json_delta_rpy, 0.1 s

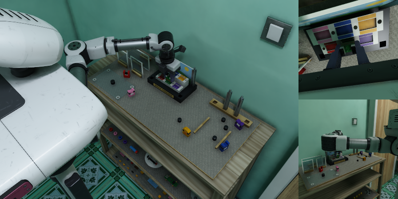R 754 74 80, 12 -1 -99, 1 -100 1, 31. Base. Camera 65 -507 946, 45 48 -75, 70 -72 -4

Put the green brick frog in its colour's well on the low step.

{"arm": {"position": {"x": 0.4, "y": 0.0, "z": -3.9}, "grip": 0.00}}
